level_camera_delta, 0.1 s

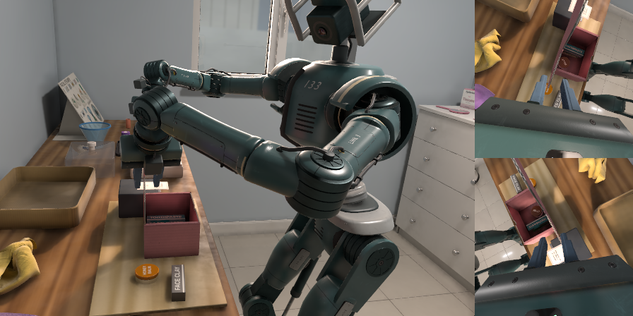R -228 310 1065, -2 85 -52, -100 1 6, 28. L -168 314 776, -18 85 50, 94 0 35, 28. Base. Camera 545, 2 31 95, 100 -7 0

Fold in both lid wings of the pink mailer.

R495502502499486502500 L500500500 B500500500
